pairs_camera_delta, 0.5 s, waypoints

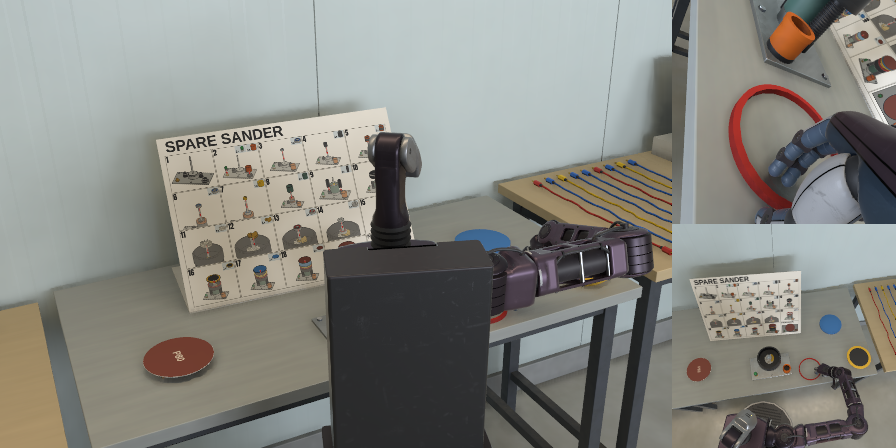R 392 187 1801, 4 91 42, -96 -8 26, 24, tips 12 21 104, 20 58 105, 6 58 105, -8 33 55, -18 33 50. Base. Camera 952, -4 -91 -42

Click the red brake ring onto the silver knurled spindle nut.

position x=+1 y=+5 z=+3 rotation rx=+0.0 ry=+0.1 rz=+0.0 grip=-8 thumb thumb_x=+0 thumb_y=+4 thumb_z=+0 index index_x=+0 index_y=-5 index_z=+0 middle middle_x=+0 middle_y=-4 middle_z=+0 ring ring_x=+0 ring_y=+1 ring_z=-1 little little_x=+0 little_y=+0 little_z=+0 | base forward=+0 left=+0 turn_left=+0.0
